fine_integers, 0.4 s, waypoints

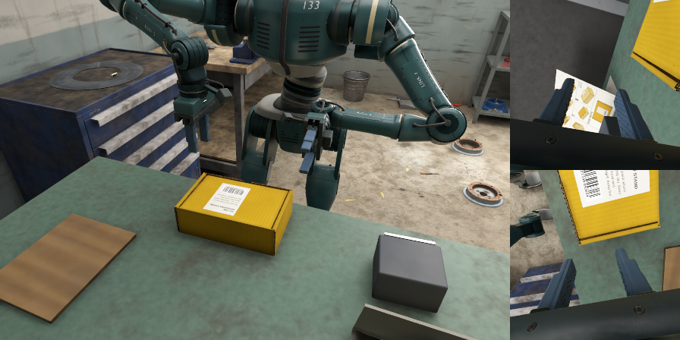R 435 -113 189, 1 0 -100, 100 4 1, 50. L 389 139 172, 99 5 -11, -11 -1 -99, 50. Base. Camera 1074 291 592, -78 -31 -55, -37 93 0
43465,-11302,18887,21676,22642,198,4986,38874,13939,17162,-13152,12482,-11247,5030,0,0,0

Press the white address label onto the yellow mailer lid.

43197,-13516,20215,21689,22657,64,4987,38888,13900,17116,-13161,12478,-11240,5030,1,-13,2
